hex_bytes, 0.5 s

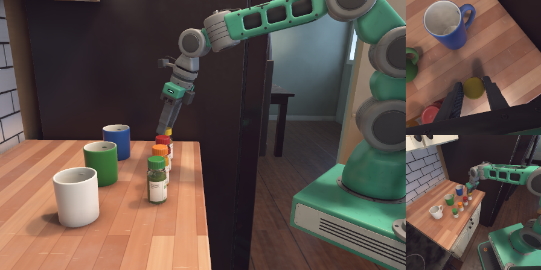R -107 244 858, -34 94 11, 33 0 94, 38. Camera 1257, 1 29 96, 100 -3 0

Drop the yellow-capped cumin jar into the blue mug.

9887DB5E180F81A7E7BE6
